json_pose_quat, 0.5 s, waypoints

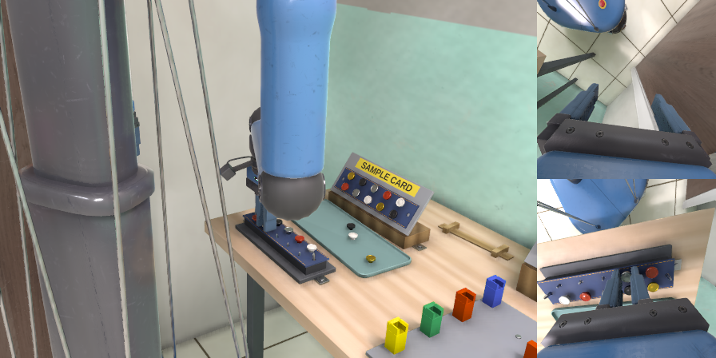R 326 -76 49, 0 0 -100, 57 82 0, 19. L 370 341 136, 0 0 -100, 5 100 0, 94. Base. Camera -652 -490 617, 84 36 -40, 40 -92 2
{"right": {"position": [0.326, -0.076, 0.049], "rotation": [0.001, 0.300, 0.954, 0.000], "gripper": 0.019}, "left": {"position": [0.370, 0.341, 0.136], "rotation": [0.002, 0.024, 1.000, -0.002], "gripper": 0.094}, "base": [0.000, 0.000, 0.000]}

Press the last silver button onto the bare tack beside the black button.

{"right": {"position": [0.326, -0.076, 0.052], "rotation": [0.000, 0.300, 0.954, -0.001], "gripper": 0.029}, "left": {"position": [0.371, 0.341, 0.136]}}
